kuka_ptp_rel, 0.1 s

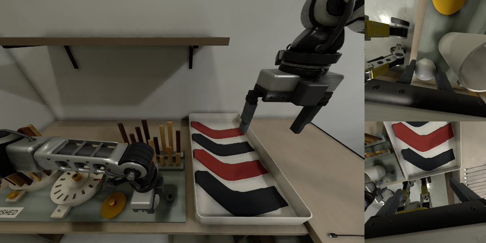R joints 130 51 -102 115 -60 97 -117, 353 -197 375, 0 0 -100, 0 -100 0, 110. L joints 75 38 -94 129 -108 87 3, 298 101 115, 1 -1 -100, 100 2 1, 44. Torso joints 437. Base. Camera 128 2 547, 82 2 -58, 2 -100 0

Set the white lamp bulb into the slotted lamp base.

L: PTP_REL {A1 -0.25, A2 3.01, A3 0.29, A4 2.11, A5 -0.35, A6 0.21, A7 2.99}
L: GRIP(41.6)
